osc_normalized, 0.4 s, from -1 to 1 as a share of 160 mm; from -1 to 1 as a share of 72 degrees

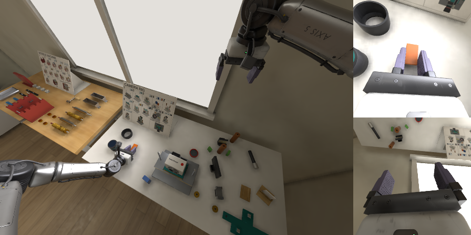R 608 -125 548, 0 0 -100, 0 100 0, 94. L 483 350 31, 85 -15 -50, -18 -98 0, 29. Base. Camera 233 11 780, 59 9 -80, 16 -99 0

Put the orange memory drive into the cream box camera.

[0.000, 0.000, 0.000, 0.000, 0.000, 0.000, -1.00, 0.002, -0.010, 0.549, 0.015, 0.045, 0.001, 1.00, 0.000, 0.000, 0.000]
